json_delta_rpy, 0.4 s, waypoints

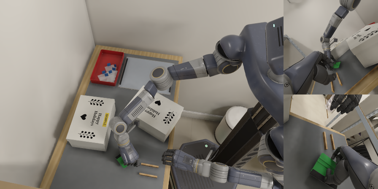R 563 5 33, 18 3 -98, -48 88 -7, 21, tips 17 21 107, 17 69 109, 6 45 65, -10 42 58, -22 41 52. L 381 60 126, 47 -33 -82, -67 47 -57, 24, tips 15 -27 125, 21 -66 125, 4 -66 125, -13 -67 121, -27 -68 109. Base. Camera 587 379 1209, -12 -53 -84, -98 21 1

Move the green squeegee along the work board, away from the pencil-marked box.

{"right": {"position": {"x": 27.7, "y": 41.9, "z": -0.6}, "rotation": {"roll": -0.2, "pitch": -0.2, "yaw": -16.4}, "grip": 0.06, "thumb": {"thumb_x": -1.8, "thumb_y": 5.2, "thumb_z": -2.1}, "index": {"index_x": 1.0, "index_y": -7.0, "index_z": -3.0}, "middle": {"middle_x": 0.0, "middle_y": 0.0, "middle_z": -1.0}, "ring": {"ring_x": 0.0, "ring_y": 1.1, "ring_z": -0.9}, "little": {"little_x": -0.2, "little_y": 1.0, "little_z": -0.4}}, "left": {"position": {"x": 0.1, "y": 0.6, "z": -0.1}, "thumb": {"thumb_x": 0.0, "thumb_y": 0.4, "thumb_z": -0.9}, "index": {"index_x": 0.0, "index_y": 0.3, "index_z": 0.0}, "middle": {"middle_x": 0.0, "middle_y": 0.5, "middle_z": 0.0}, "ring": {"ring_x": -0.2, "ring_y": 0.0, "ring_z": -0.2}, "little": {"little_x": 0.0, "little_y": -0.1, "little_z": 0.0}}, "base": {"forward": -0.1, "left": -0.2, "turn_left": 0.0}}
